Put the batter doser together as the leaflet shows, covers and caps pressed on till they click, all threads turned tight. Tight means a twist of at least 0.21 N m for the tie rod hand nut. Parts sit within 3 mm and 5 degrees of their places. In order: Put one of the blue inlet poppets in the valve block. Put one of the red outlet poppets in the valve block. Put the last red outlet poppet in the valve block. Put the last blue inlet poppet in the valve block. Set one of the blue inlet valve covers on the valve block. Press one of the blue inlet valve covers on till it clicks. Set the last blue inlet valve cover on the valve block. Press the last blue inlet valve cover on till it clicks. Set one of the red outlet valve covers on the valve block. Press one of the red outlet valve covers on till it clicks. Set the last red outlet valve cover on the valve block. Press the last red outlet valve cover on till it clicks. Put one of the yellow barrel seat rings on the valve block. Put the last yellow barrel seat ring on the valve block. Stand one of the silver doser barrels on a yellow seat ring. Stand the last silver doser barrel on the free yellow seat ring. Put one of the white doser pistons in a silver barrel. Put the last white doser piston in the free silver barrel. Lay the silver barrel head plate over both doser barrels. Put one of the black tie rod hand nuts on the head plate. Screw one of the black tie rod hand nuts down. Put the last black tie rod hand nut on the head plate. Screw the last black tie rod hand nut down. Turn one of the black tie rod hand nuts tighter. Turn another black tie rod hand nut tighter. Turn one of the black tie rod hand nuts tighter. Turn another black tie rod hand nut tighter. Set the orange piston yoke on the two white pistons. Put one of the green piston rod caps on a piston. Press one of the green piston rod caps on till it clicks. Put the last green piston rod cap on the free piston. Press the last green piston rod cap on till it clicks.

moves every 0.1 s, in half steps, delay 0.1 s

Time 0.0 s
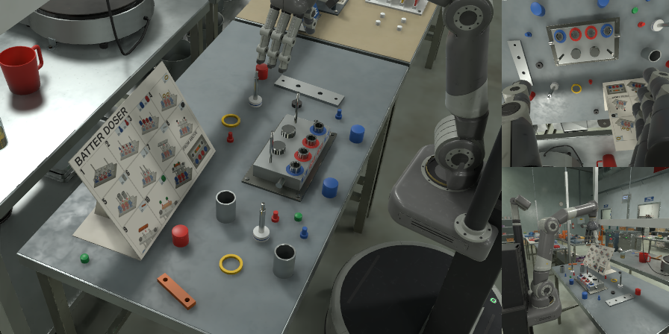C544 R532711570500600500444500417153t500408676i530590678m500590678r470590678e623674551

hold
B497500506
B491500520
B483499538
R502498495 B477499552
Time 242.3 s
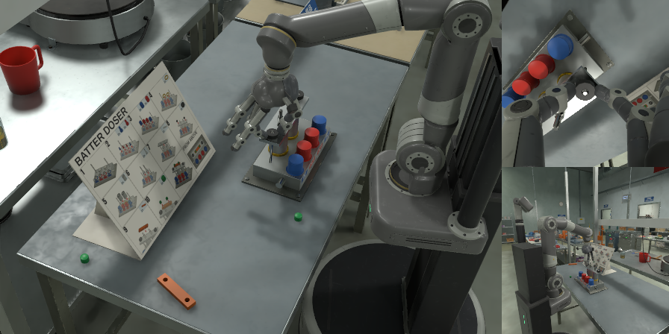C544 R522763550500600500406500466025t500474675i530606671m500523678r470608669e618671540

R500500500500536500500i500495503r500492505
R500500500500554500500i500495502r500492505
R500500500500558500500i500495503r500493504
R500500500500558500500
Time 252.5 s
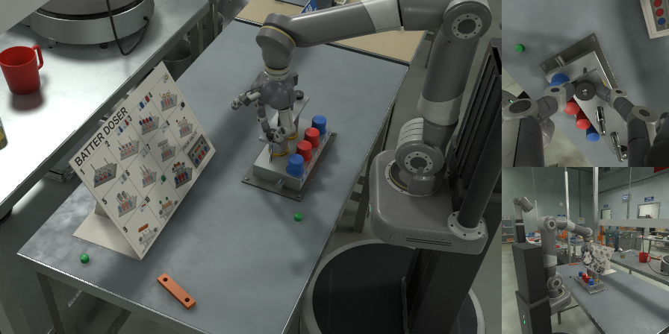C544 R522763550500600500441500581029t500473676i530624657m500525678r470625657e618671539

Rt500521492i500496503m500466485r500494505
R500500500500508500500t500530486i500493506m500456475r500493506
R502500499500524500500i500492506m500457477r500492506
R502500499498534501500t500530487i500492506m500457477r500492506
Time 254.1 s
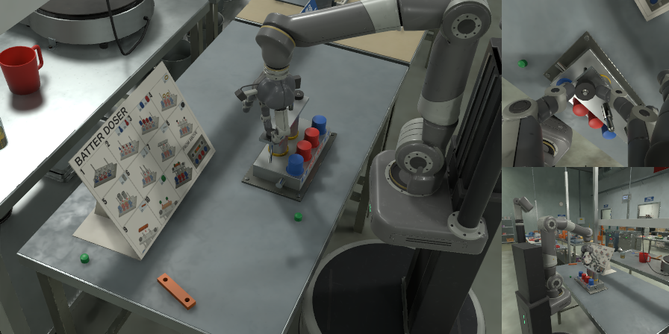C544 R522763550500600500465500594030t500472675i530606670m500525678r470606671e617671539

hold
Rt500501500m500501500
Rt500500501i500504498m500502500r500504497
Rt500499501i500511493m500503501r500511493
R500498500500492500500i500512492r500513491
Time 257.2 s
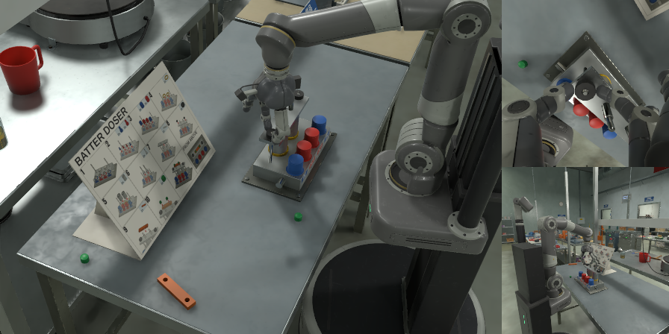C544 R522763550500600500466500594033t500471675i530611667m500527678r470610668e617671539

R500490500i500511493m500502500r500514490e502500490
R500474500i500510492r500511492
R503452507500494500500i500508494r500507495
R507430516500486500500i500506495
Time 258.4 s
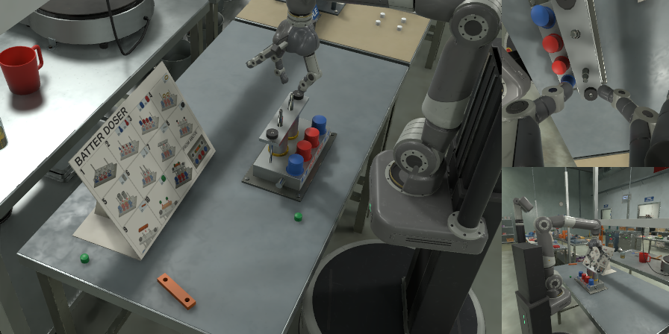C544 R539750586500600500419500558036t500470675i530622659m500528678r470623659e625672537

R524552548502476499500
R512546525502486499500
R504536509502494499500
R500530500
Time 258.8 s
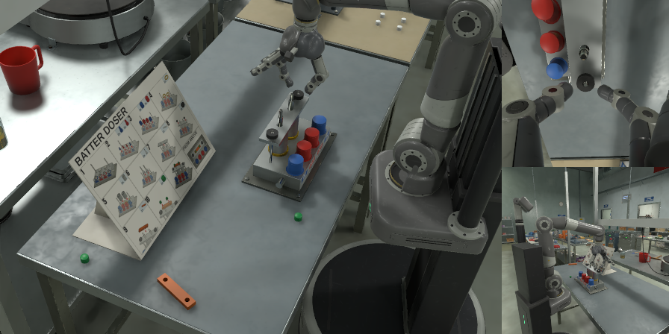C544 R541758591500600500413500550036t500470675i530622659m500528678r470623659e623672539

R499526498
R500520500
R500512500
R500506500
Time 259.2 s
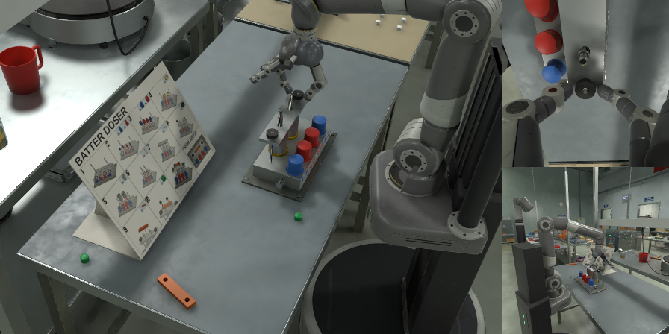C544 R541763591500600500414500550036t500470675i530622659m500528678r470623659e622672539

hold
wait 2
Rt500504500i500502498m500496500r500502498
hold
hold
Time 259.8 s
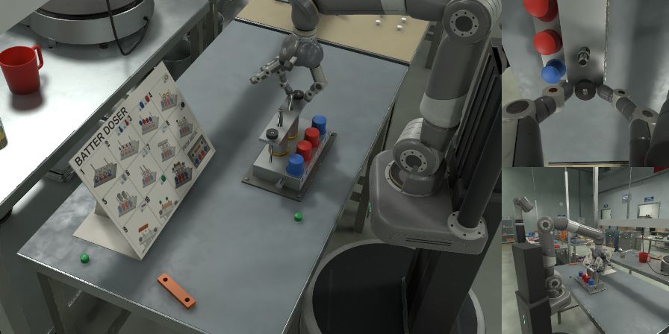C544 R541763591500600500414500550032t500472675i530622660m500526678r470622659e622672539

Rt500504501m500496501
Rt500504499m500492498r500502498
Rt500515494i500499500m500475490r500499500
Rt500526488i500496503m500460479r500496504
Rt500529486i500493506m500457476r500493506
Rt500529487i500494505m500456477r500493505
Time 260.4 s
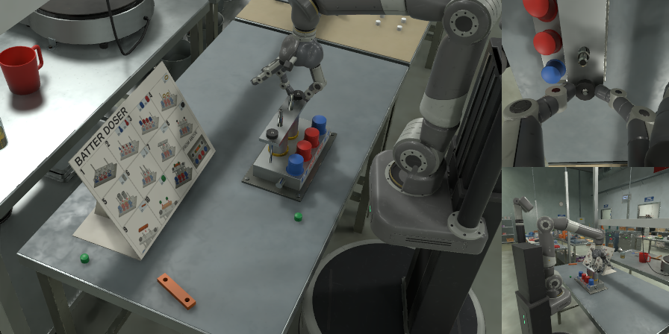C544 R541763591500600500414500550025t500475675i530614666m500523677r470617664e622672539

Ri500495503r500493505
Rt500526489i500495503m500459480r500493505
R500498500500498500500t500521492i500496503m500467485r500492505
R500500500500506500500t500516495i500498501m500474490r500492505
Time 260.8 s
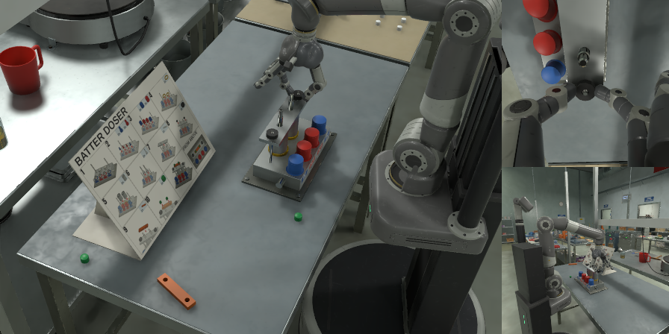C544 R541763591500600500413500550025t500475675i530604673m500523677r470609670e622672539

R500500500500524500500t500512497i500501499m500480493
R500500500498534501500t500514495i500503498m500477491r500495502
R500500500498536501500t500513496m500479493
R501500502500528500500t500515495m500477491r500498501
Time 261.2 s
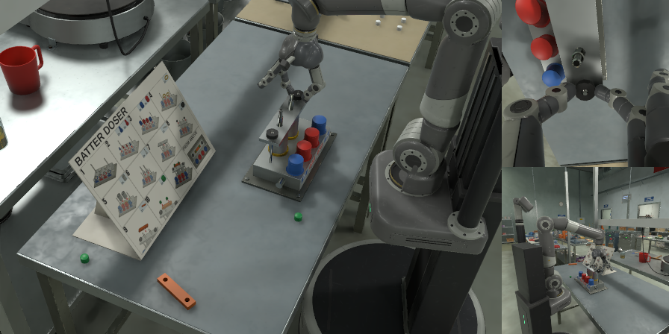C544 R541763591500600500424500565025t500474675i530601674m500523677r470601674e622672539

Rt500518494m500473489r500496502
Rt500521492i500504497m500468486r500495502
R500500500t500524490i500504497m500464483r500497501
Rt500526489m500461480r500497501
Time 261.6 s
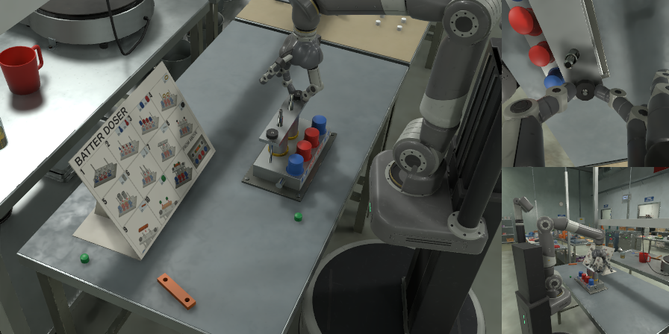C544 R541763591500600500430500571024t500475675i530602674m500522677r470596676e622672539

Rt500514495i500503498m500479492r500501500
Rt500499500i500502499m500500501r500501500
Rt500498500m500502500
Rt500497500m500503500
R500500500t500497500m500503499
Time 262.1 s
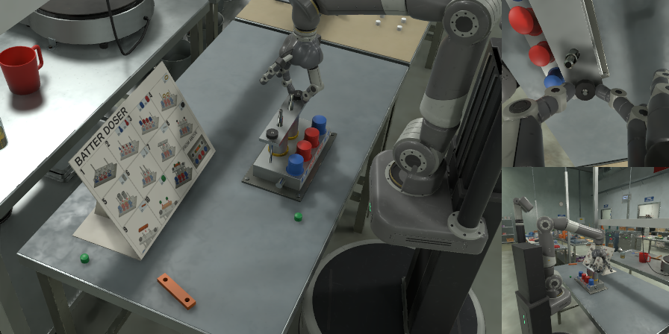C544 R541763591500600500430500571030t500472675i530604673m500525678r470598675e622672539

Ri500502499r500502499
Ri500504498m500502500r500505497
Rt500499500i500512492r500515491
Ri500510493m500502501r500519488
Rt500499501i500514489r500516489
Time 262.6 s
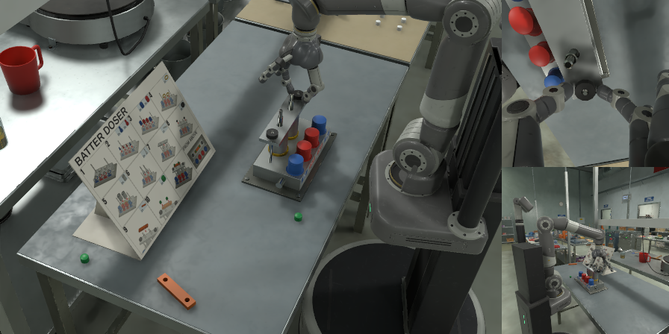C544 R541763591500600500430500571035t500470675i530613667m500528678r470613666e622672539

Rt500499500i500512490r500513490
Rr500509493
Rt500499500i500506495
Rr500503497
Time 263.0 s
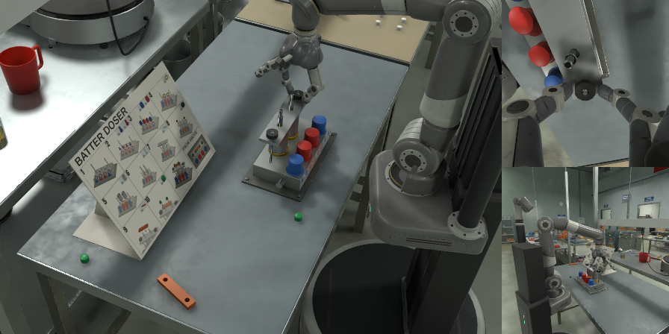C544 R541763591500600500430500571036t500469676i530623658m500528678r470624658e622672539

Rr500501499
Rt500505500m500495500
hold
Rm500495500
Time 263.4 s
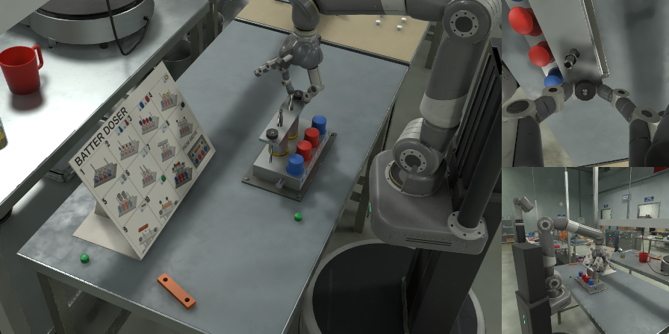C544 R541763591500600500430500571031t500472676i530624657m500526678r470622659e622672539

Rt500505500m500495500
Rt500505498i500499501m500491497r500502498
Rt500516494i500496503m500474489r500499501
Rt500527488i500493506m500459479r500495504
R500498500t500528487i500493506m500458477r500492506
Rt500529487i500492506m500457477r500491507
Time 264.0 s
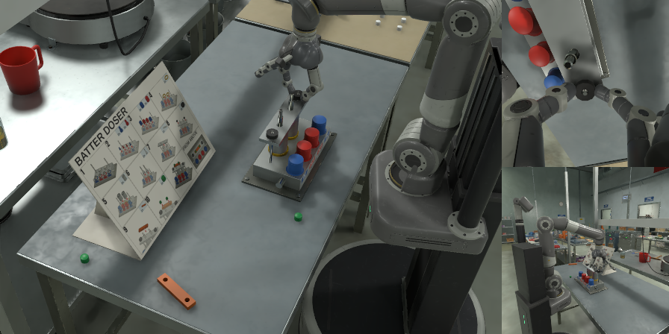C544 R541763591500600500430500571024t500475675i530620661m500522677r470619662e622672539

Rt500529487i500492506r500492506
Ri500492506m500456476r500492505
R500498500i500492505r500493505
R500498500500512500500i500492505r500494504
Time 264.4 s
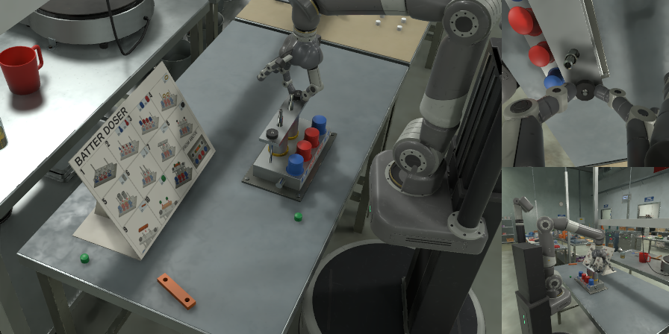C544 R541763591500600500430500571024t500475675i530611668m500522677r470609669e622672539

R500498500500532500500i500495503m500457477r500494503
R500500500500534500500i500494503r500499501
R500500500500520500500i500495503r500499500
Rr500498501
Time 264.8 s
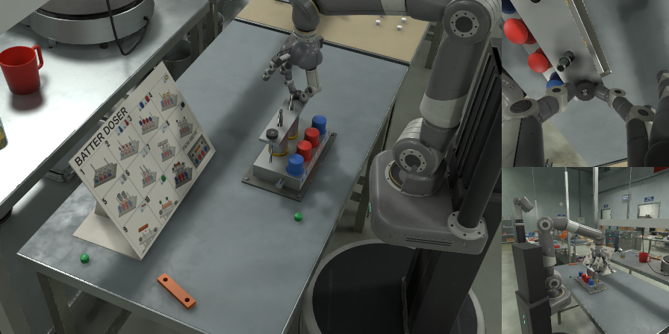C544 R541763591499600500444499583025t500475675i530603673m500522677r470605672e622672539

Ri500496502r500502499
hold
R501500502499514498500
R501498502499538498500i500498500m500456476
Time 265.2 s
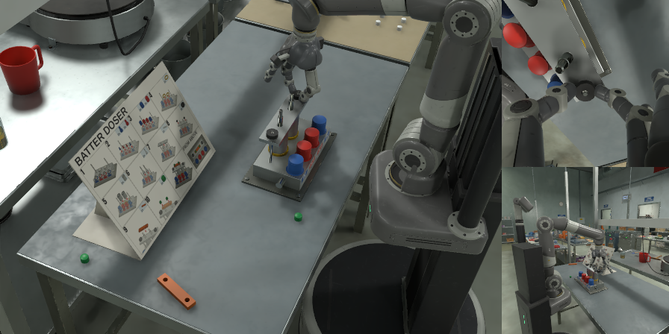C544 R541763591499600500445500584025t500475675i530598675m500522677r470604673e622672539

R503500501500540500500
R506500504500522500500i500497501
hold
hold
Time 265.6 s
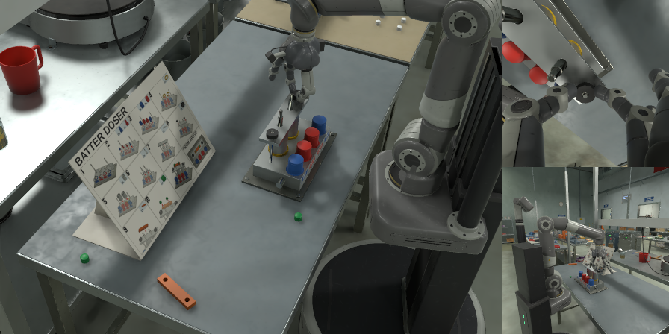C544 R540763591500600500462500593023t500476675i530596675m500522677r470606672e621672539

R508498503t500522491m500466484r500501499
Rt500508498i500501500m500488496r500501500
Rt500499500m500501500
Rt500498500m500502500r500501499
Rt500497500m500502500
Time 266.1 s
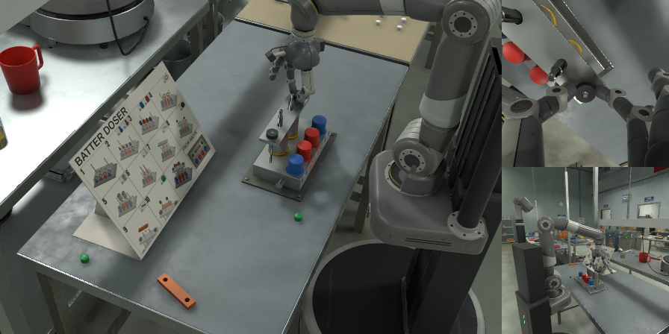C544 R541763591500600500463500593029t500473675i530596676m500525678r470606672e622672539

Rt500497500m500502500
hold
Rt500498499
Rt500499500i500510494m500502500r500507496
Rt500499500i500517490r500513491
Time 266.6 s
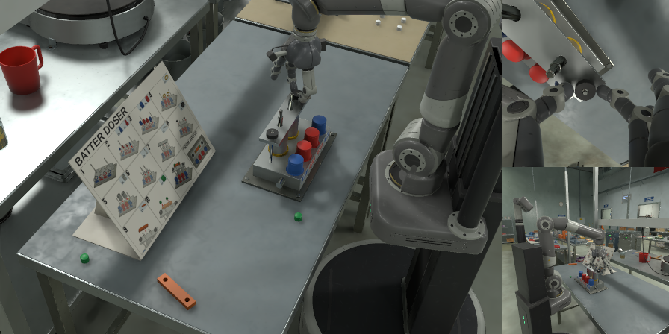C544 R541763592500600500464500593033t500470675i530597675m500527678r470606671e622672539

Rt500499501i500520487m500502500r500513490
Ri500516489r500510492
R500496500i500512491
R500482500t500499500i500508494r500509492
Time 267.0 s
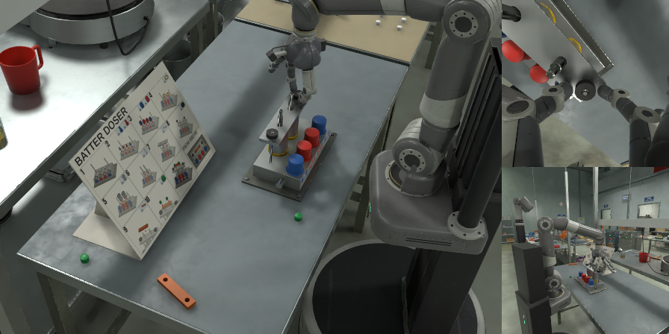C544 R541763591500600500464500593036t500469676i530618662m500529678r470617664e622672539

R499464498500498500500i500506495r500509492
R495440489500488500500
R489424476500474500500r500505496
R477434449500458500500r500504496
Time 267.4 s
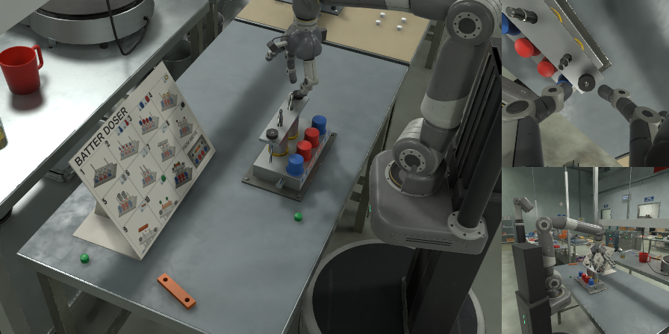C544 R540750589499600500454500589037t500469676i530624657m500529678r470622659e624672537

R463452423499446498500r500503497
R456476408499440498500r500501499
R457496405500438500500
R457512405500438500500
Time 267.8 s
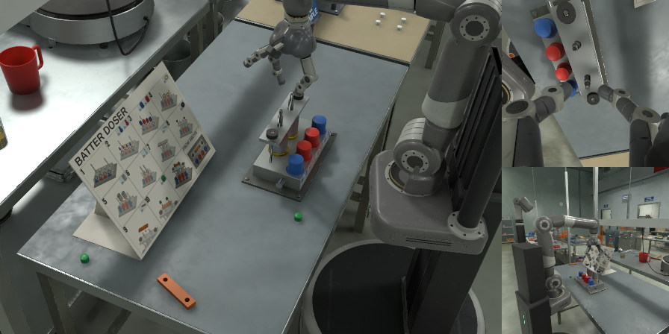C544 R531744570500600501420500560037t500469676i530624657m500529678r470625656e625672537

R457524405500440500500
R461542419498450501500
R471554436498460501500
R483550464498472501500
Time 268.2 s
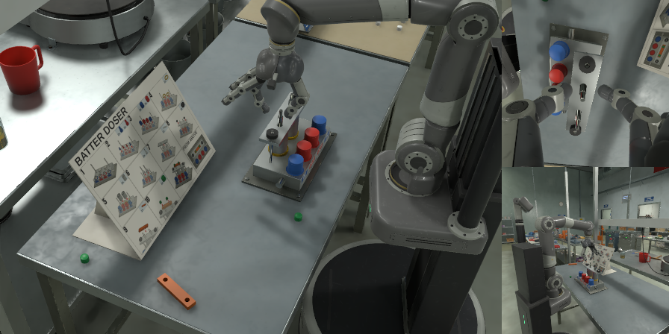C544 R523752552500600501403500524037t500469676i530624657m500529678r470625657e620672539

R493542485498484501500
R499534498
R500528500
R500522500
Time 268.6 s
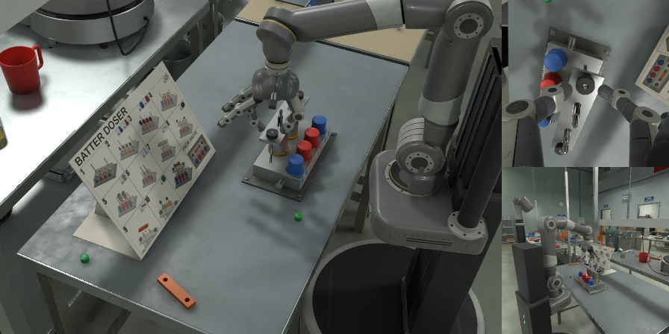C544 R522761550500600500401500517037t500469676i530624657m500529678r470625657e618671540

R501518502
hold
R500502500
hold
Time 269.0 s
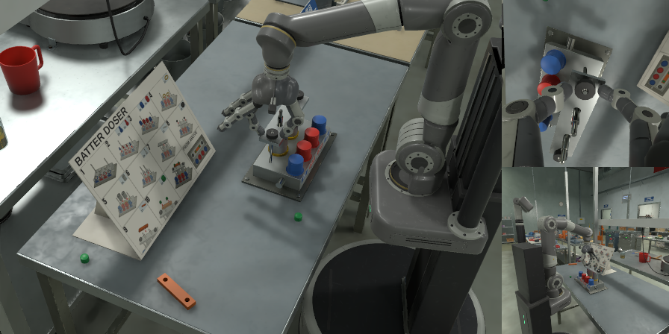C544 R522763550500600500402500517037t500469676i530624657m500529678r470625657e618671540

hold
Rt500504500m500496500
Rt500508500m500493500
Rt500507498i500498502m500488497r500497502
Rt500502500i500501500m500497500r500499500
Rt500506498i500499501m500490497r500499501
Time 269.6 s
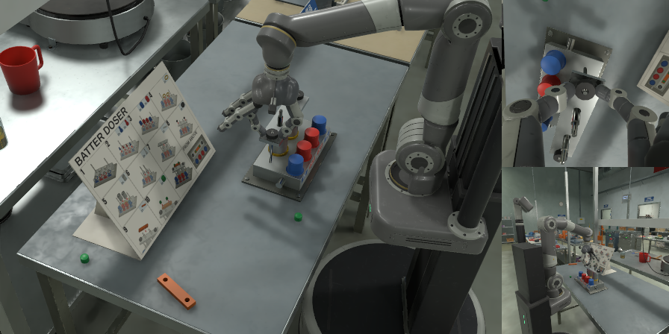C544 R522763550500600500402500517028t500473675i530624658m500524678r470622658e618671540

Rt500518494i500494505m500473489r500496504
Rt500529488i500493506m500458478r500494505
Rt500530487i500492506m500456476r500492506
Rt500530486i500492506m500456476r500492506
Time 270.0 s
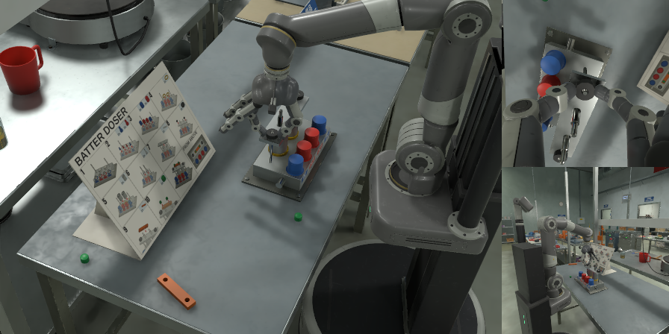C544 R522763550500600500401500517024t500475675i530618663m500522677r470617663e618671540

Ri500492506r500492506
Ri500492505r500492505
Ri500492505r500492505
R498500501500504500500i500492505r500492505
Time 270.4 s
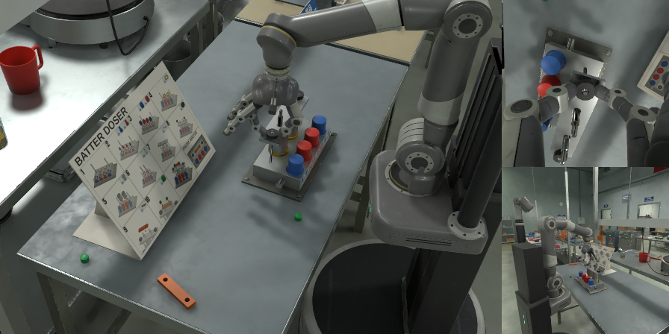C544 R522763550500600500402500517024t500475675i530607670m500522677r470607670e618671540

R498500501500524500500i500492505r500492505
R498500501500548500500i500492505r500492505
R498500501499558498500i500493503r500493504
R498500501499556498500
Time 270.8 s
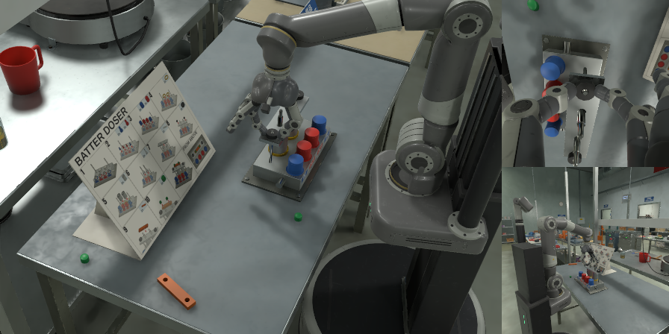C544 R522763550500600500410500545024t500475675i530599675m500523677r470599675e618671540

R500500500500536500500
Ri500497501
R500500500500506500500
hold
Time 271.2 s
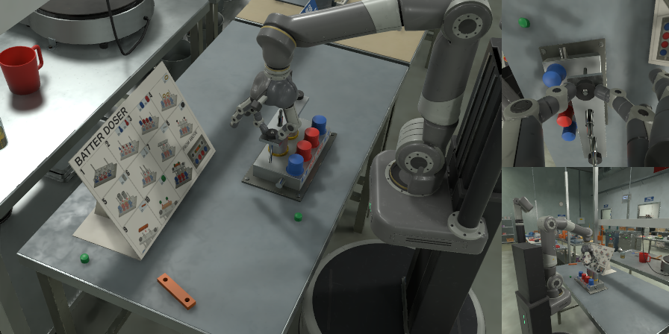C544 R522763550500600500418500557025t500475675i530595676m500523677r470597676e618671539

hold
R499500503500528500500
R499500503500550500500
R502500504499536498500
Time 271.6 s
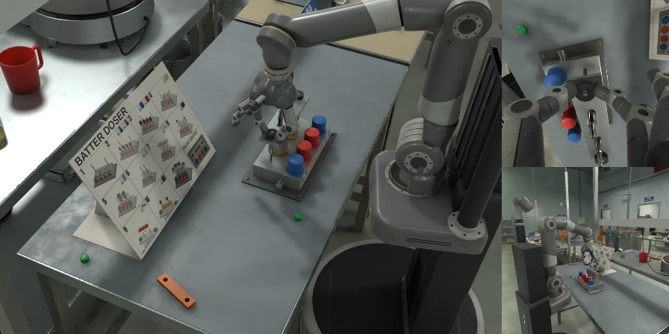C544 R521763549499600500431500573024t500476675i530595676m500522677r470597676e618671539

R505500506499514498500
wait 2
Rt500515495m500476491
Rt500501500m500499500
Rt500498500m500501500
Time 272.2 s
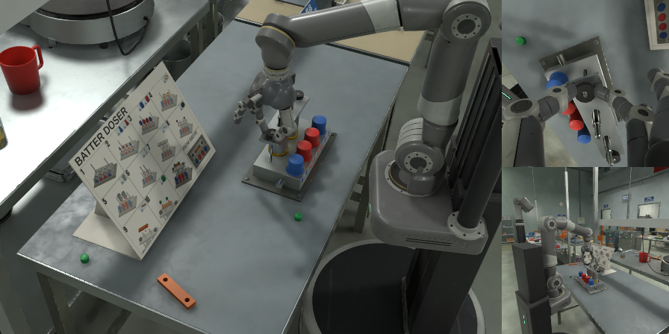C544 R521763549500600500433500574024t500475675i530595676m500523678r470597676e618671539

Rt500497500m500502500
Rt500497499m500502499
hold
Rt500498500m500502500
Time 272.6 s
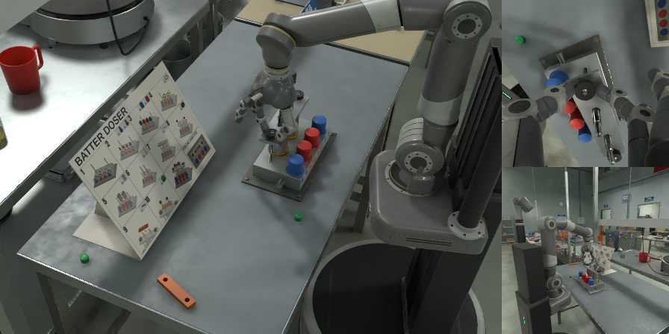C544 R522763550500600500434500575032t500471675i530595676m500526677r470597676e618671539

Rt500499500
Ri500512494m500502501r500511494
R500498500t500499501i500517491r500516490
R500492500i500521488m500502500r500516490
R500480500t500498501i500519487r500514490
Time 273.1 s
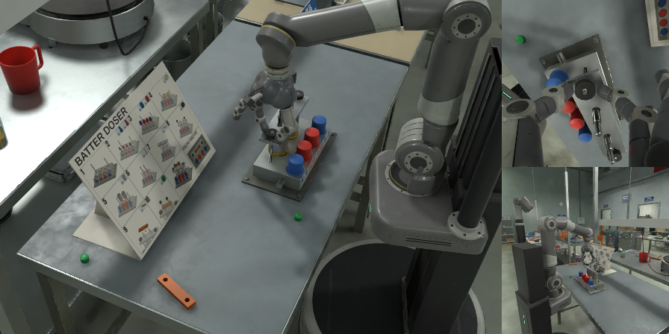C544 R522763550500600500434500575035t500470675i530610668m500528678r470610668e618671539

R500466500i500513490r500513490
R500454500i500509493r500510492
R500454500i500505496
R500462500r500503497
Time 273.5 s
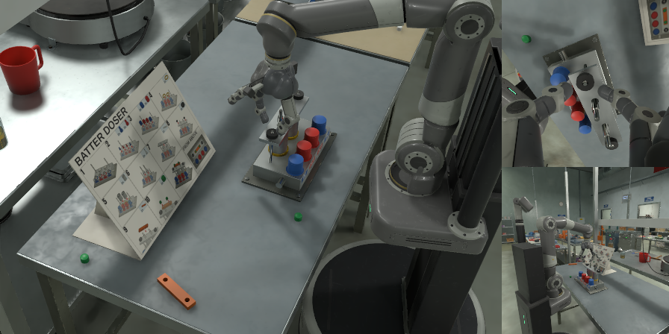C544 R522754550500600500434500575037t500469676i530624657m500529678r470623659e619672539

R499476498
hold
hold
Ri500501499
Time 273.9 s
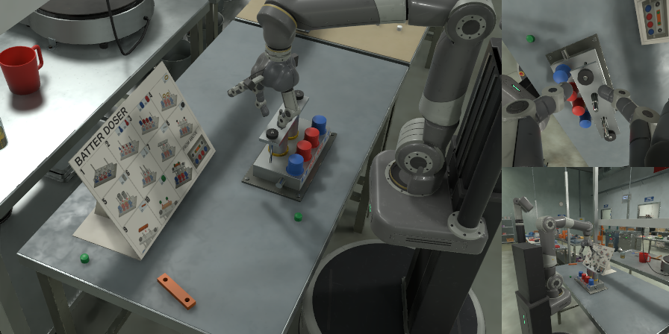C544 R522751550500600500434500575037t500469676i530624658m500529678r470624657e620672539

hold
Rt500497501i500499500m500503501r500499501
Rt500482505i500492506m500518504r500491507
Rt500460506i500482513m500534505r500479515
Rt500445500i500476514m500551500r500471518
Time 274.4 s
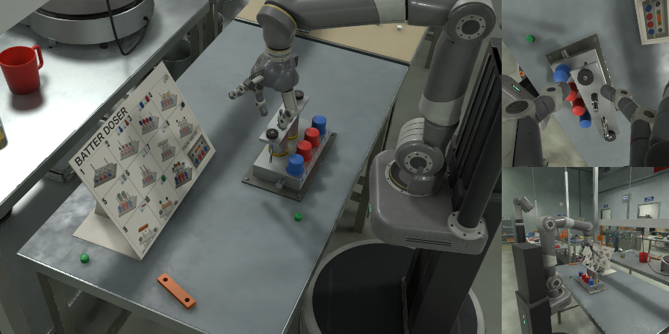C544 R522751550500600500434500575065t500455680i530612667m500544682r470617663e620672539

Ri500483509m500547496r500474515
Rm500531495
Rt500484495i500493502
Rt500490497
